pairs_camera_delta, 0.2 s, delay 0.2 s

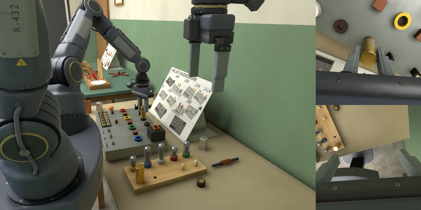R 95 -56 474, -1 94 35, 22 35 -91, 110. L -74 20 1156, -1 94 35, -73 -24 64, 29. Base. Camera 538, 1 -94 -35

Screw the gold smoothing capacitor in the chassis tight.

R: position x=+0 y=+0 z=+0 | L: position x=+1 y=+0 z=+0 rotation rx=-0.1 ry=+0.0 rz=+0.0 grip=+12 | base forward=+0 left=+0 turn_left=+0.0
